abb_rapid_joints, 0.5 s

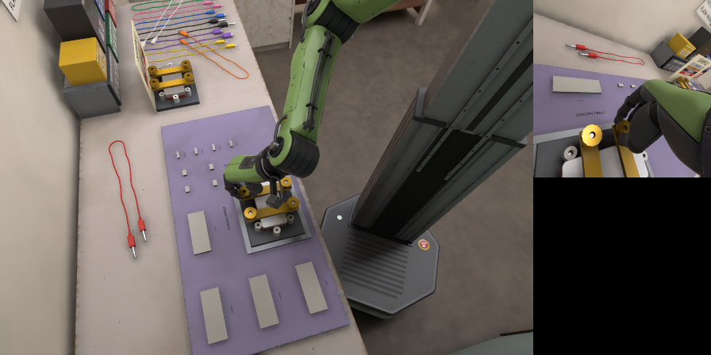R joints -23 37 102 -86 107, 273 -459 70, 1 2 -100, -8 -100 -2, 14, tips 5 32 122, 23 57 124, 1 65 125, -11 43 56. Torso joints 922. Base. Camera 581 -296 728, -48 -17 -86, -34 94 1
MoveAbsJ [-22.8,37.5,102.0,-85.9,107.4], vmax, fine, tool0;
g_MoveTo 13.7;
Set_thumb [5.2,32.4,122.5];
Set_index [23.0,57.4,124.3];
Set_middle [0.6,64.7,125.1];
Set_ring [-10.7,43.0,55.7];
Set_torso [921.5];
Set_base [0.0,0.0,0.0];

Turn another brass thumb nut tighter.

MoveAbsJ [-22.8,37.5,102.1,-86.5,107.8], vmax, fine, tool0;
g_MoveTo 22.7;
Set_thumb [5.1,26.7,122.8];
Set_index [23.5,62.4,124.7];
Set_middle [-2.4,68.8,125.6];
Set_ring [-10.7,43.0,55.6];
